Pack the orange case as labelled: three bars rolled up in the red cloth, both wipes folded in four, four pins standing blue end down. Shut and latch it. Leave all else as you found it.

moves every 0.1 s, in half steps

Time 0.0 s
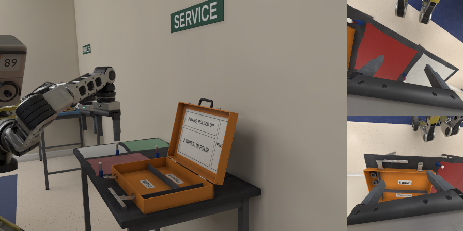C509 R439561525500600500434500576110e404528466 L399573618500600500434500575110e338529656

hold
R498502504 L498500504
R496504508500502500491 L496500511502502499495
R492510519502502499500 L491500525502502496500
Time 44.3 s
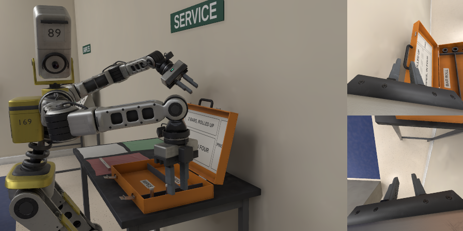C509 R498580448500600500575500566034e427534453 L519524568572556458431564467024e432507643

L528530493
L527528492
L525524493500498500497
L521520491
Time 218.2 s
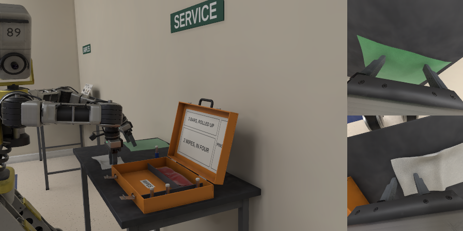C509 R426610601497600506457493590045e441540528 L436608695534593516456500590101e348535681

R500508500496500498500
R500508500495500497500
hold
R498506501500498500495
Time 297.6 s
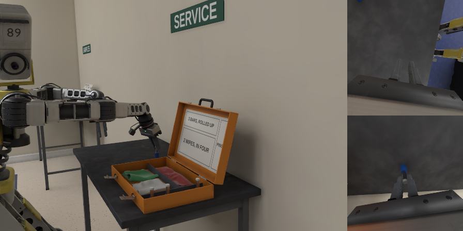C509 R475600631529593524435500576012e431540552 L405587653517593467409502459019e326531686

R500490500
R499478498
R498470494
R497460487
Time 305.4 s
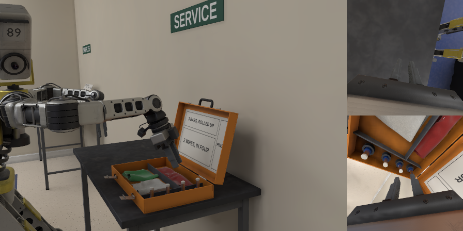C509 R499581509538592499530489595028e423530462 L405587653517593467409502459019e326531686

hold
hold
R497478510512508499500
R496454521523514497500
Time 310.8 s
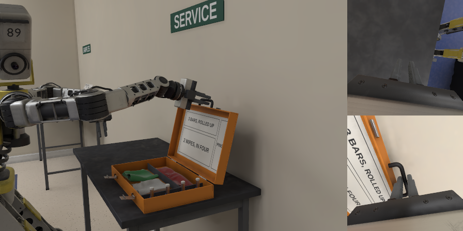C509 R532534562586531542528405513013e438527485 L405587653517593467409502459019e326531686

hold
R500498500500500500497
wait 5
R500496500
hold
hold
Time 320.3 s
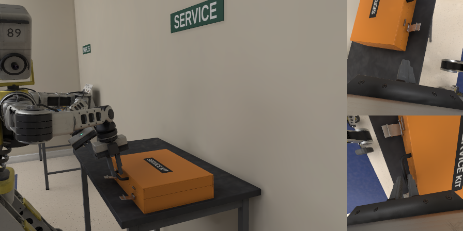C509 R446592519517598508589482543014e408534449 L417593572560578481422550462000e381541654

R501492456508500484496 L511516446502500493500
R502500448508500481500 L509514444502500493500
R501508443509500480500 L511512446e527508440
R502518445511500479500 L511514446502500496500
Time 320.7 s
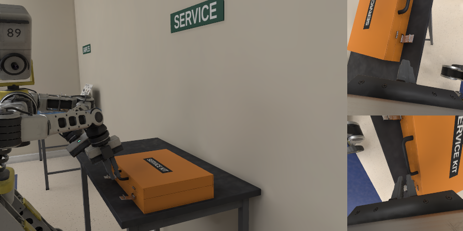C509 R446592508530594514585467541010e390535441 L419596560563576482424554463000e388544641

R503526449510500477497e404504482 L509516447503500495500
R503536452510500477500 L510520449502500496500
R504542453511500476495 L512522450500500497500
R503542459511500479500 L512526454500502497500
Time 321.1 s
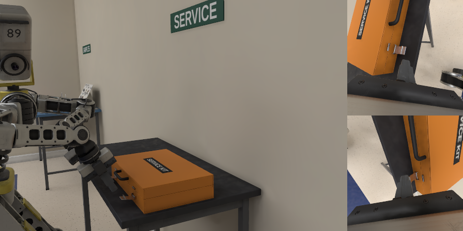C509 R447599498546586521578449538000e371535437 L422600549565574484426557464000e392548629

R504538466509500483500e454506500 L513526462e504510476
R508532478506500488500 L513524474e500516472
R511526489504500492500 L513522484e501510482
R513520497502500496500 L515518493e499508493
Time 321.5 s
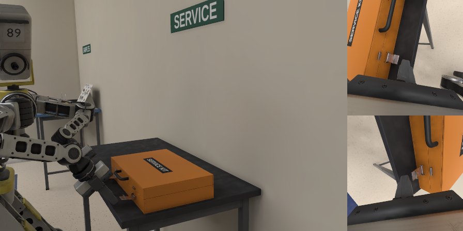C509 R449606492554580526572440535000e365537437 L425606543566574483426558465000e392551622

R515514503 L515512503
R515512506 L513510507
R512510506 L513506507
R508506504 L508504504
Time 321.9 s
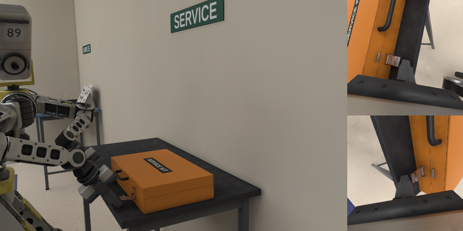C509 R452609493555580526572439535000e369538437 L428608544566574483426558465000e392551623

R504504502 L504502502
L501502502
hold
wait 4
L499500498
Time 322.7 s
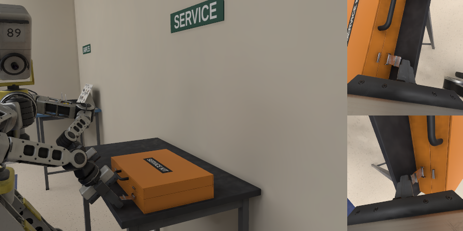C509 R452610493555580526572440535000e370538438 L428608544566574483426558465000e392552624

R500502500
hold
hold
R498500501 L500498500
R500498503502500499500 L500496500
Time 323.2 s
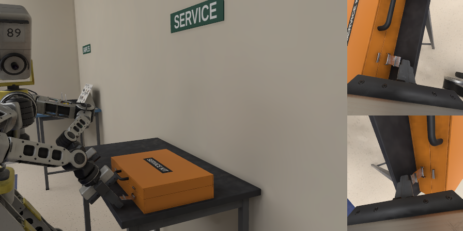C509 R452610493555580526572439535000e370538438 L428608544566574483426558465000e392552623

R500496503 L500494500
R500492503 L501492502
R501490504 L503490500
R502490503502500499500 L503490500498498501500
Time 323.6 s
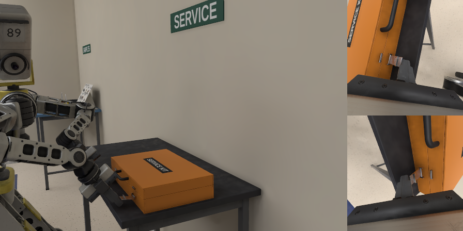C509 R452608494555579526571439534000e370538438 L428606544566574483426558465000e392551624

R502490503 L504488499
R504488502 L506488501
R505488503 L507490502
R505490503 L505492503
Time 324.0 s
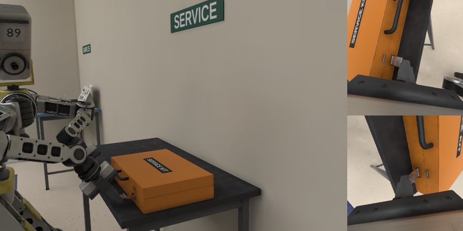C509 R453606495556579527571438534000e369537437 L429604544565574483426557464000e392550624

R508490504 L507492502
R508490504 L508492504
R508492504 L509492505
R505492503 L509492505
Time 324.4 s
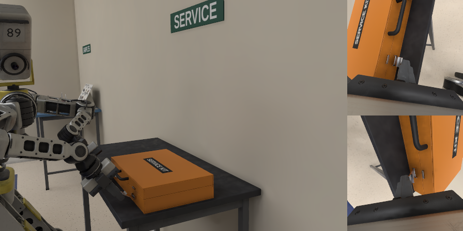C509 R454604495556579527571438534000e370537437 L430602545565574483426557464000e392548625

R508490504 L508492504
R508490504 L508492504
R508492504 L508494504
R508492504 L508494504
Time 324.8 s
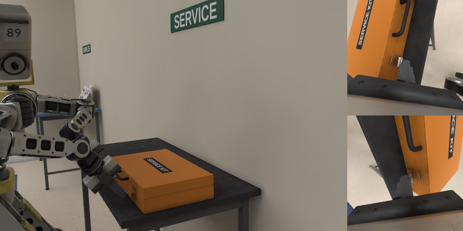C509 R455602496556579527571438534000e371537438 L432600545565574483426557464000e392547626

R508492504 L507492502
R507492502 L508492504
R507492502 L508494504
R508492504 L508496504
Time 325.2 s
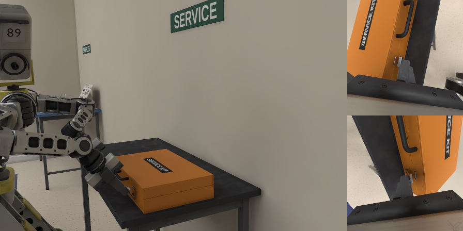C509 R457600497556579527571438534000e373537438 L433599546565574483426557464000e392546626

R508492504 L509496505
R508492504 L509496505
R508492504 L509496505
R509494505 L508496504
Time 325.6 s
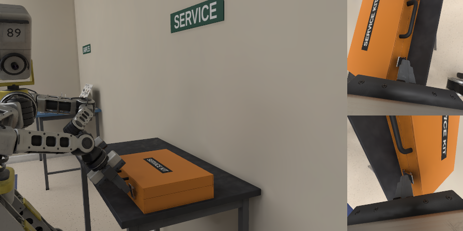C509 R459598497556579527571438534000e375537438 L435598547565574483426557464000e392546627

R509496505 L508496504
R507498502 L507498502
R507498502 L508498504
R507498502499500498500
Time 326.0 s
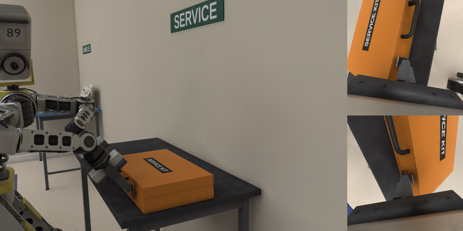C509 R460598498555579527571439534000e376537438 L436598547565574483426557464000e392545628

hold
hold
hold
R504498502 L502496503
R503498500 L498494501
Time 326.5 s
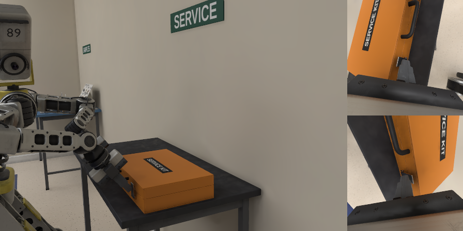C509 R460598498555579526571439534000e376537438 L436597547565574483426556464000e392545628

R499494498 L491490502
R495492497 L482486504
R491488495 L473484508
R485486491e477504500 L470482516500500503510
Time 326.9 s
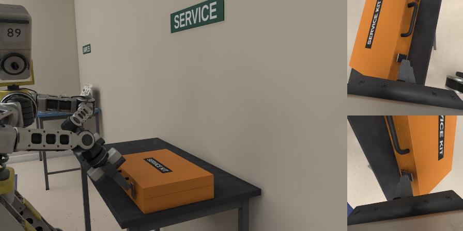C509 R458596497556579527571438534000e374537438 L432594549565574483426557464000e392544629

R484480490500500503500e473506498 L467478529499500506500
R484476487498500504510 L468476540499498506518
R488470484496500508500 L470474549501498507500
R489466483495500509512 L472474558500498510509
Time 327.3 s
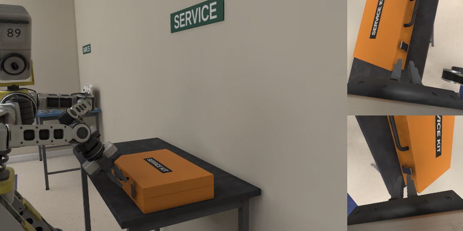C509 R455590494552581525573442535022e369537437 L425589558562577483424553463027e390541638

R492462483496500511500 L474472564500498510500
R494460482494500512512 L474472567500498510509
R497456480493500513500 L472472565500498510500e467472564
R498454481494500515513 L473472562500498510509e466470560
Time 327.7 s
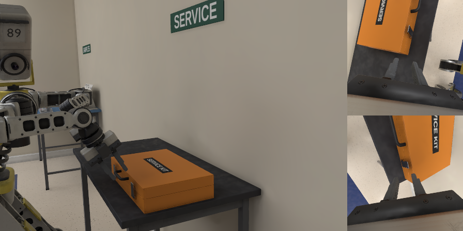C509 R454581490545587521578451538047e369536437 L419583572556581484421547462045e384536651

R498454481494500515500 L473474562500498510500
R499456480493500513512 L476474563499498511509
R499460483493500513500e526502500 L474474561500498510500
R499466486494500512500e527506502 L476474557499498508506
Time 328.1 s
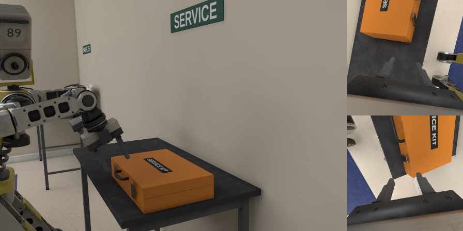C509 R453571486535592517583461540059e374535438 L413577586550585484418541460060e374532664

R500474490496500508500e522500503 L480478549501498507500
R499480493497500505500 L483484539501498507500
R501488494498500504500 L490490526
R499494496 L494494515500500503500
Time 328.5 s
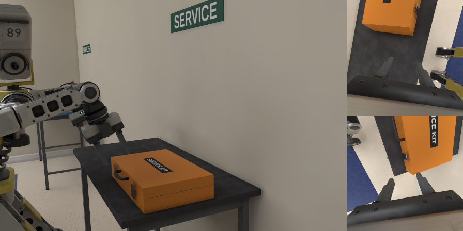C509 R453568485532594516584465541059e378535438 L410574593547587485417538459060e366529671

R500498497498500501500
hold
hold
L501500502
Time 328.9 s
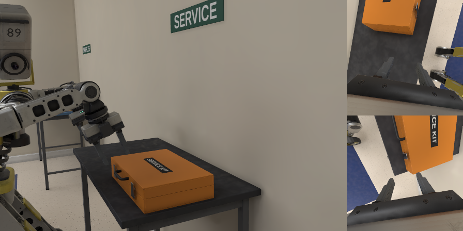C509 R453567484531594515584465541059e378535438 L409573594547587484417537460060e365529672

hold
hold
hold
hold
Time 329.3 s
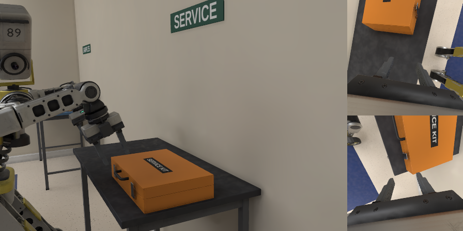C509 R453567484531594515584465541059e378535438 L410573594547587484417537460060e365529672

hold
hold
hold
hold
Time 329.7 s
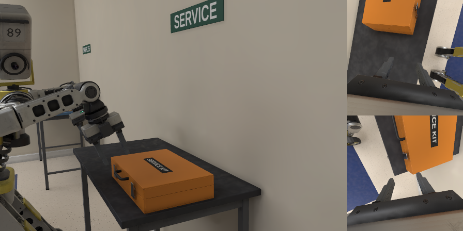C509 R453567484531594515584465541059e378535438 L410573594547587484417537460060e365529672

done
